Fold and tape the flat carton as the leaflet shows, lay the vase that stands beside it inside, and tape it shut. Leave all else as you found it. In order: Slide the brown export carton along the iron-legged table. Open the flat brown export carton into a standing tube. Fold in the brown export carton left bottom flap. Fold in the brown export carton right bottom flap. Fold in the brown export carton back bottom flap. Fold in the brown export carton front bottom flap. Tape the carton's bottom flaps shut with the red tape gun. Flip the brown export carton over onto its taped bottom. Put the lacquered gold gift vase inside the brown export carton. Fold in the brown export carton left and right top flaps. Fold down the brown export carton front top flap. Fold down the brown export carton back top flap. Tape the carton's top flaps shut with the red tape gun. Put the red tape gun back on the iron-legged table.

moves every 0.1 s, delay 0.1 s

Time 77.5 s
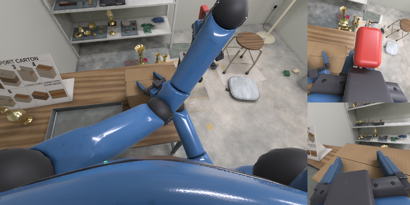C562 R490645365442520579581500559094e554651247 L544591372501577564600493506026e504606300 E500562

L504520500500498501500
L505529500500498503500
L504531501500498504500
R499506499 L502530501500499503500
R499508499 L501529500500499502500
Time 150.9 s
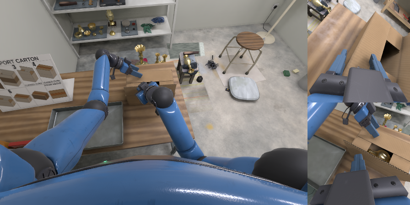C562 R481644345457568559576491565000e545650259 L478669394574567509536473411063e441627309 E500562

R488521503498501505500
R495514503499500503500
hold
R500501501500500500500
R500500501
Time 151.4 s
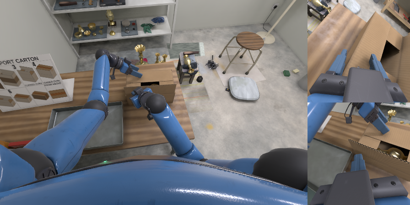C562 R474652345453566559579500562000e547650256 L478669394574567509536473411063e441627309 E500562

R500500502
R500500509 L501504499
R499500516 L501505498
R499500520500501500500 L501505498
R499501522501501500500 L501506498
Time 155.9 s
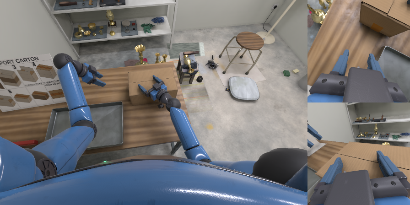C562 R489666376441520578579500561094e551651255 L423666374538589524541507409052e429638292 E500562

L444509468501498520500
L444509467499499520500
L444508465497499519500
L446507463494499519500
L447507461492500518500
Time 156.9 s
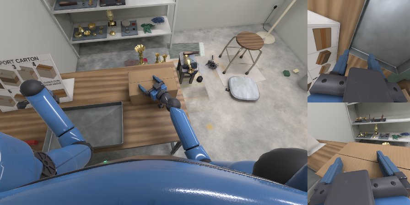C562 R489666376441520578579500561094e551651255 L364673332475596507531515406052e426646272 E500562

L451504458490502512500
L451504460491503512500
L451505461492504512500
L453505464493504512500
L456505466494504511500
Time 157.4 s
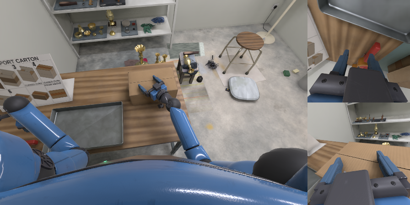C562 R489666376441520578579500561094e551651255 L337675309454589494523505403052e424647266 E500562

L460504470495505510500
L464503474496504510500
L468502476497504509500
L473501479497504508500
L484501489498502505500
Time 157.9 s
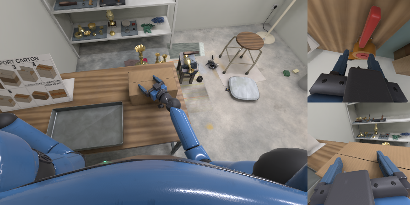C562 R489666376441520578579500561094e551651255 L317677293439579492515501401052e422647262 E500562

L495501498
hold
hold
L500500501
hold
hold
L500500502
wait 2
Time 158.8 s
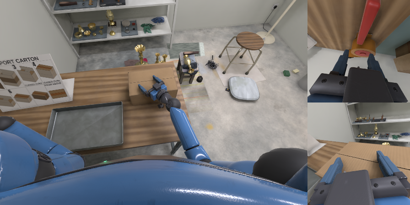C562 R489666376441520578579500561094e551651255 L314677292437577491514500401052e421647261 E500562

hold
L497512500500501501500
L494524499
L494528498499501500500
L495525499
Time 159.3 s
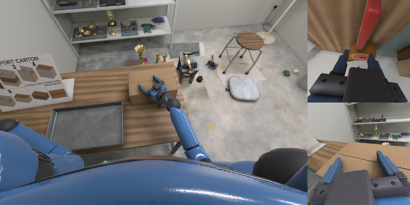C562 R489666376441520578579500561094e551651255 L312684291436576492513500401052e421647261 E500562

L496523500
L498520500
L499517500
L500515501
L500509501500501500500
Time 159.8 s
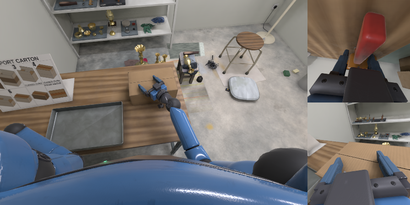C562 R489666376441520578579500561094e551651255 L311695291436576492513500401052e420647261 E500562

hold
L501500500500500500500
L501500500500500500460
L500500501500500500460
L500500501500500500460
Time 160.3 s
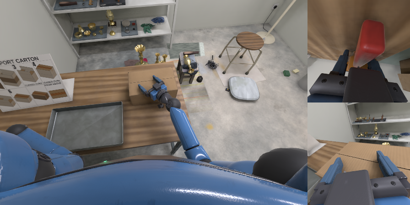C562 R489666376441520578579500561094e551651255 L311697291436576492512500401052e420647261 E500562

hold
L500500500500500500460
L500500500500500500466
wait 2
L500498501
L500488501
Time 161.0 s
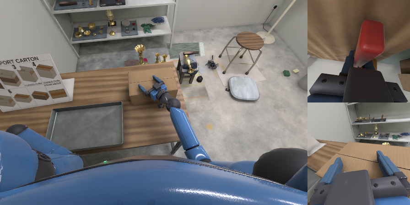C562 R489666376441520578579500561094e551651255 L311696291436576492512500401026e420647260 E500562

L499476501
L498469501
L500467500
L501468500
R500506499 L500472501
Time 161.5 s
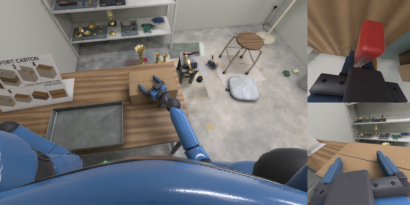C562 R489666376441520578579500561094e551651255 L311685291437577493512500401026e420646261 E500562

L500483501
L500493501
hold
L500499501499500502500
hold
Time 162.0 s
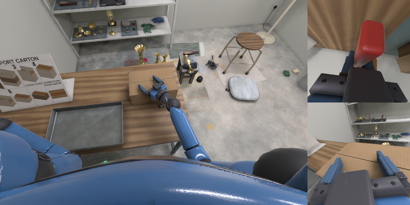C562 R489666376441520578579500561094e551651255 L311678291437577493512500401026e419646261 E500562

hold
L509493512502499502500
L517487523503497503500
L521485528504497504500
L523485530505497503500
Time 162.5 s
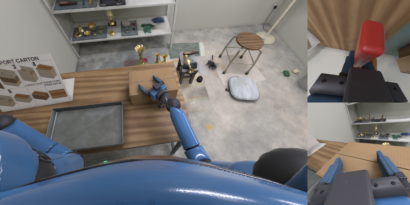C562 R489666376441520578579500561094e552651255 L315676296435576493514503401026e422647262 E500562

L526484532506496503500
L529482534507495503500
L535480536509495503500
L540478538510495503500
L543478538512494503500
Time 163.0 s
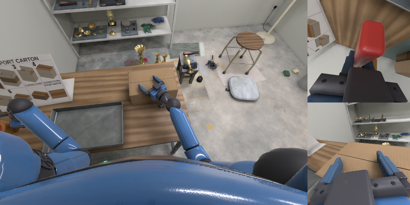C562 R489666376441520578579500561094e551651255 L331667313433574497522517404026e427648265 E500562

L546477537513493502500
L548477536514492501500
L549478535514492501500
L551479534515493500500
L552479533516493499500
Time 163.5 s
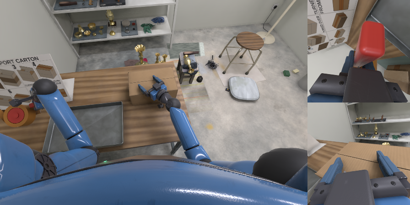C562 R489666376441520578580500561094e551651255 L356655333431572506535541416026e434648269 E500562

L552480532516492499500
L553481532516492499500
L554481532516493498500
L554481532515494497500
L554481531515494498500
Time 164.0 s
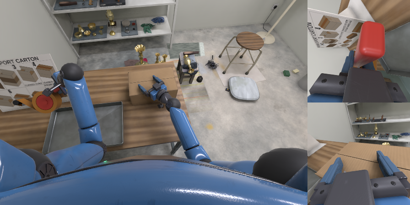C562 R489666376441520578580500561094e551651255 L385644350432571518549562439026e440647275 E500562

L555482530515494498500
L556482529515495498500
L556482528515496498500
L557482527514496498500
L557482526514497497500
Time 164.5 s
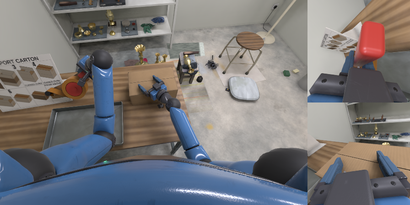C562 R489666376441520578580500561094e551651255 L415634366433567531558574465026e449643285 E500562

L558482524514498497500
L559483522514498496500
L560483521515498495500
L560483519515499495500
L561484517514500494500
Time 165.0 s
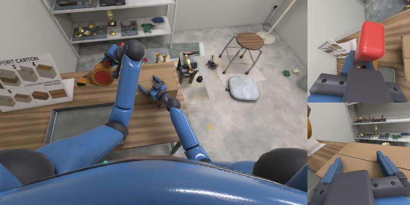C562 R489666376441520578580500561094e551651255 L448625378436562545566575490026e463637293 E500562

L562485516514501492500
L562486515513501490500
L563486513513501488500
L564487512513502485500
L565489510512502483500
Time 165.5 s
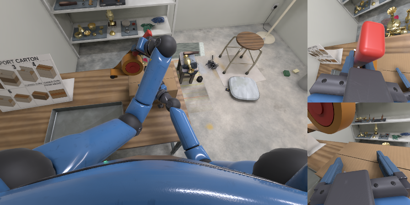C562 R489666376441520578580500561094e551651255 L482617387447559561578562508026e478630297 E500562

L565491508510502481500
L563492506508502480500
L560492505507502479500
L556493503505501479500
L551494501503501479500
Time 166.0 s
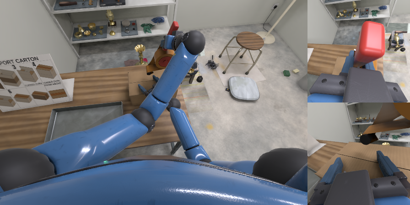C562 R489666376441520578579500561094e551651255 L517612390472561574595527515026e490622298 E500562

L546495499502501480500
L541495498501501482500
L535495498500500484500
L521497499500500490500
hold
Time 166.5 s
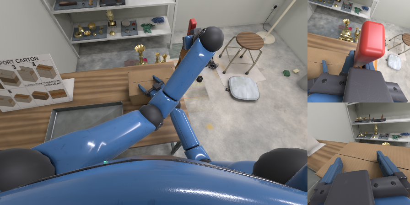C562 R489666376441520578579500561094e551651255 L542610389495565576599491515026e497616298 E500562

hold
hold
L499499501501500499500
L500501501
L503515501499501501500
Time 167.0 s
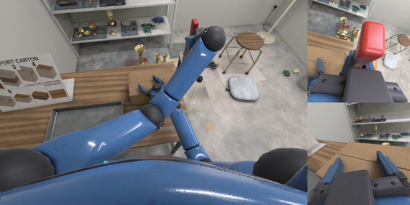C562 R489666376441520578579500561094e551651255 L543610389497565576598488514026e497616298 E500562

L506530501498501503500
L507536501498501503500
R500507499 L506535501498501503500
R499509499 L504534500498501503500
R499510498 L502533500499501503500
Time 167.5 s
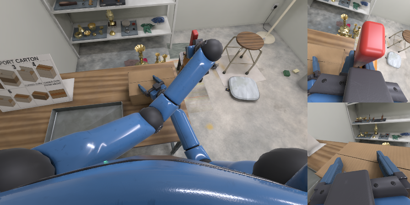C562 R489666376441520578579500561094e551651255 L546625390495567574599493513026e496618296 E500562

R499511498498499498500 L499530500499500503500
R499512498 L496526499499500503500
L492517499
L488508499500500501500
L485503499
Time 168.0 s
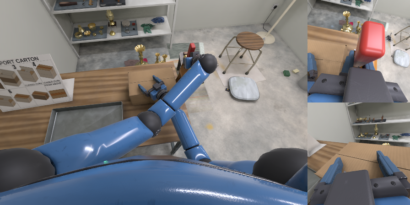C562 R489666376440519578579500561094e551651256 L545640390491568573599499513026e494622294 E500562

L485500499
L488501500
hold
L495501501
hold
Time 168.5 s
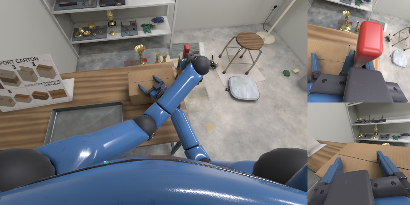C562 R489666376440519578579500561094e551651256 L540641389493567574599496513027e490626293 E500562

L495499501
L496493501
L496485501
L496481501
L495480501
L495480501500500503500
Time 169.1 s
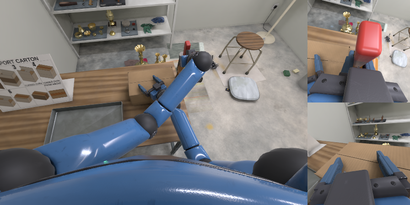C562 R489666376440519578579500561094e551651256 L540635389493568573599497513027e491625293 E500562

L494481502500500502500
L494482502
L494484501499499502500
L494485501500499501500
L493487501500499500500
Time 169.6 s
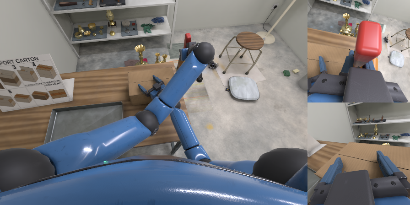C562 R489666376440519578579500561094e551651256 L539625389494568573599494513027e492622295 E500562

L492489500500498499500
L490493500500498499500
L487497500500499498500
L484500500500500496500
L480502499501500495500
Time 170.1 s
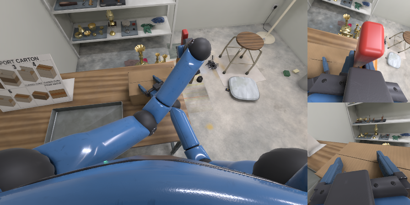C562 R489666376440519578579500561094e551651256 L534621388496567574598490514026e491623296 E500562

L477503498501500493500
L468504497501500490500
L463505497501500489500
L474504499501499493500
L490504501500499498500
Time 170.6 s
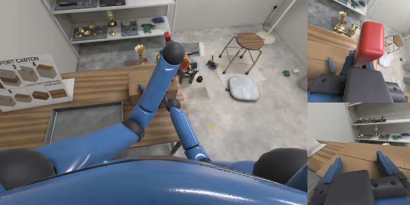C562 R489666376440519578579500561094e551651256 L519621386508565576595472513026e479633293 E500562

hold
hold
R502503498497499497460
R505496496497497497460
R511493495498493498460
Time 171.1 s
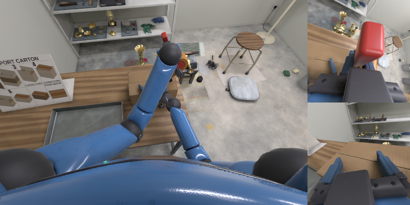C562 R490666375440522577579500562094e551651255 L518621386508565576595472514026e477634292 E500562

R517495492499490498500
R521498489499489498460
R523499488499488499460
R523499488499488499460
R522500488498488498462
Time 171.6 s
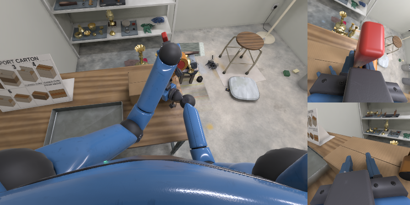C562 R500664370427525563565499576031e553651253 L518621386508565576595472514026e477634291 E500562

R520502490498489499500
R516505492499491499500
R509511496
R503513499500498500500 L499504501500500500500
R501510500 L487505499500500496500
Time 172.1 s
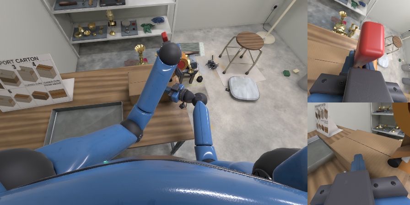C562 R509666365419527551553499585000e554651255 L518621386508565576595472514026e477634291 E500562

L474507497501500493500
L468508497501500492500
L467508498500500492500
L467509499500500492500
L467508498501500492500
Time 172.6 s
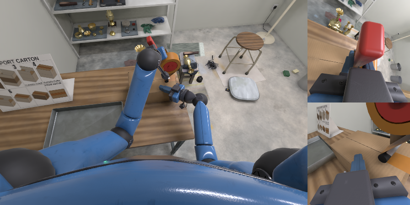C562 R509666366418525551553499585000e554651256 L504623384519560577589456513026e467640287 E500562

L467508497501499493500
L467507497501499494500
L467507498500500495500
L467506498500500496500
L467506497501500496500
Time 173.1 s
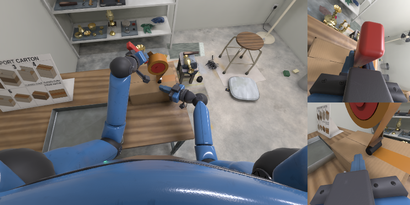C562 R509666366418525551553499585000e554651256 L486625381528555578581442511026e455646279 E500562

L467506497501499497500
L467506497500499497500
L467506497500500497500
L467505498500500498500
L467504498500499499500
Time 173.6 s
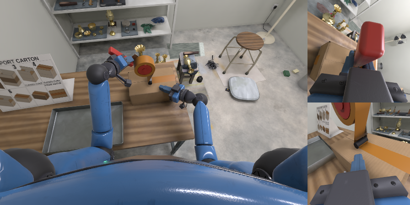C562 R509666366418525551553499585000e554651256 L468627378534551579574434510026e447648271 E500562

L467503497
L467502497500500501500
L467503498
L469503498
L481503499
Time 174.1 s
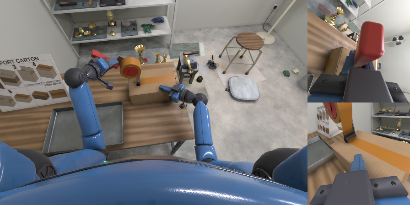C562 R509666366418525551553499585000e554651256 L450628376536549579572432510026e442649268 E500562

L493502501
hold
L501502503
L499503502
L490504501500499499500
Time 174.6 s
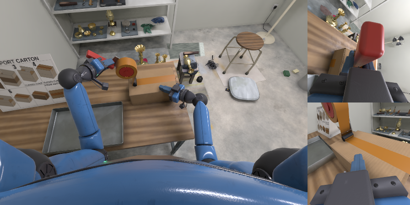C562 R509666366418525551553499585000e554651256 L447628375535549580573432510026e441649268 E500562

L481506500500499497500
L477506499500500497500
L477506498500500497500
L477506498501499496500
L478506499501499495500
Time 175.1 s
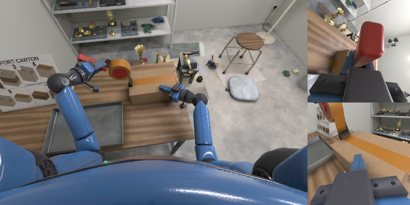C562 R509666366418525551553499585000e554651256 L436630373539545580566426510026e439649266 E500562

L480507500501500495500
L484507500501500495500
R499510500 L489508501501500495500
L494509502501501496500
L501508502500501497500
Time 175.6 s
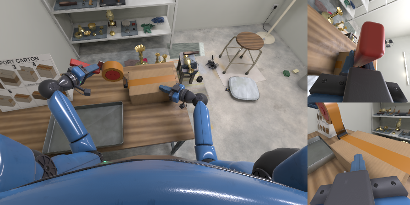C562 R509666365418525551553499585000e554651256 L427635373543541581560420508026e437649265 E500562

L505507502500501497500
L507506503
L508506503
L508508503
L506512502
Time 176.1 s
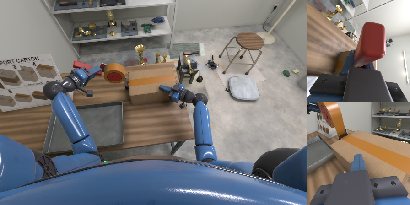C562 R509666366418525551553499585000e554651256 L429639373544541580560420508027e438649263 E500562

L505516502
L504518502
L504519501
L503518501
L503516501
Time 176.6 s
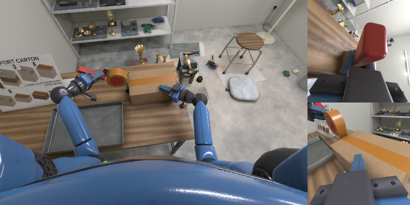C562 R509666366418525551553499585000e554651256 L430649373544541580560421508027e440650260 E500562

L503513501500500497500
L501501501499500503500
L499488500499500509500
L492481498498499511500
L487481497498498510500
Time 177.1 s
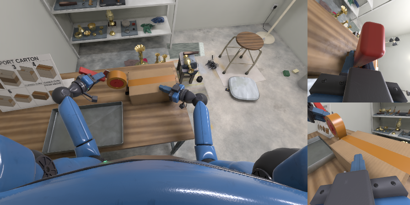C562 R509666365418525551553499585000e554651256 L429650373539546579568427509026e440650260 E500562

L490487499500498506500
hold
hold
L501500501
hold
hold
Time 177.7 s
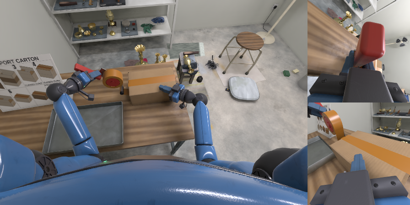C562 R509666366418525551553499585000e554651256 L426645372534550580574433511026e439650261 E500562

hold
L501500502
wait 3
L487489498500500500500
L474479495500500502500
L471476495500500504500
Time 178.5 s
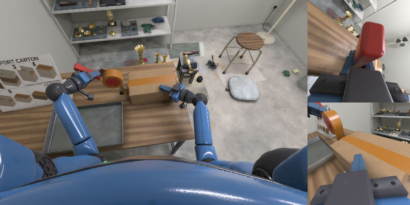C562 R509666365418525551553499585000e554651256 L424644372533550580574434511026e438650262 E500562

R501508499 L475479496501500507500
R509497495 L481481497502502511500
R517486492 L486482496503504514500
R522477495499499497500 L488480492503507518500
R523478498499498496500 L489479486504511521500
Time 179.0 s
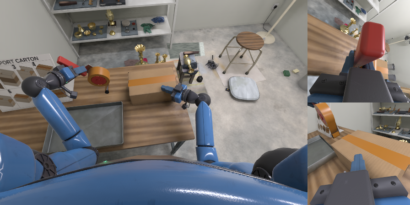C562 R513663363418527551553500585000e554651253 L411633368526554580585448507026e432648268 E500562

R525483506499497496500 L489483479503513522500
R527489514498495495500 L489490473502513523500
R532496522497491495500 L490499469500511524500
R536502526497487496500 L492506467498509523500
R540505528497484495500 L496509466496508519500
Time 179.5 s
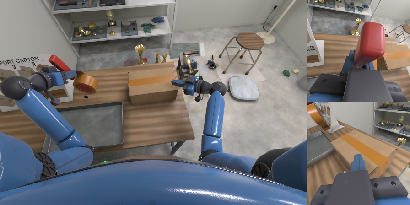C562 R528656368417535542545498589000e559649267 L405627356518562576598490485026e430647268 E500562

R542507526496483492500 L498509469496508516500
R539507523496484488500 L499505480497505509500
R533505518497487486500
R520503510498493490500 L499500499500500500500
R506501502499498496500
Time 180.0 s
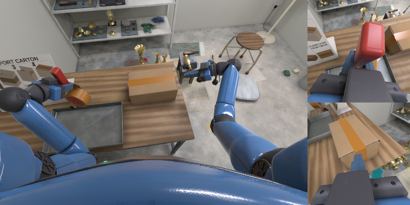C562 R548659381415551514516500599000e571634298 L403630344510570571596513474026e432649262 E500562

R500500499
L501499498500500500500
R501499499500500500540 L499499498500500502500
R507492499500500500540 L488502494498501508500
R514484498500500500540 L475505490496502515500
